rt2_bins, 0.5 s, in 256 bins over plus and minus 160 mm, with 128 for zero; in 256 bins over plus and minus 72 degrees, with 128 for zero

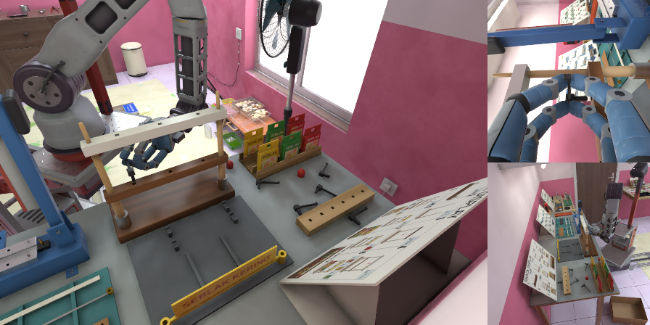R 553 -89 183, -10 -100 0, 1 0 -100, 0, tips 19 -7 147, 18 8 147, -18 6 145, -18 -6 145. Base. Camera 946 -460 572, -24 73 -64, 95 32 1

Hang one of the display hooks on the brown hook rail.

0 128 128 120 129 128 127 255 128 128 128 128 128 128 128 128 128 128 128 128 128 128 128
